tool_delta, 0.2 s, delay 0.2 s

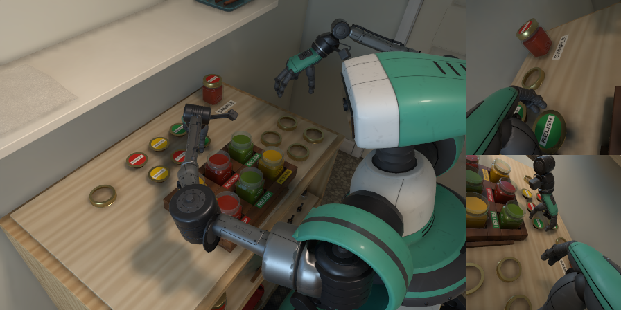R 225 625 960, 0 100 0, -99 0 -16, 89, tips 15 -6 125, 24 99 126, 6 99 126, -10 40 66, -22 39 59. L -75 773 883, -1 100 5, 15 5 -99, 74, tips 15 -3 124, 24 -92 126, 6 -92 126, -10 -41 66, -21 -39 59. Base. Camera 812, 3 69 72, 100 -4 0

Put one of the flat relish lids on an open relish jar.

R500500500t500500500i500500500m500500500l500500500 L501500504500500500489t500494500i500506500m500506500r500500499l500500499
